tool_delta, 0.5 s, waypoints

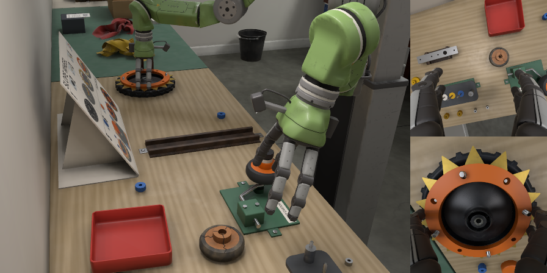R -209 590 1507, -2 100 -1, 6 -1 -100, 126, tips 19 -94 133, 18 94 133, -18 94 134, -18 -94 133. L 118 408 590, -31 95 -8, -2 8 100, 126, tips 18 74 147, 18 -74 147, -18 -74 147, -18 74 147. Base. Camera 1438, 1 48 88, 100 -1 0

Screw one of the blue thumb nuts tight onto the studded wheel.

R501500501500500500500t500492493i500508495m500509495r500492495 L500500500 B500500500
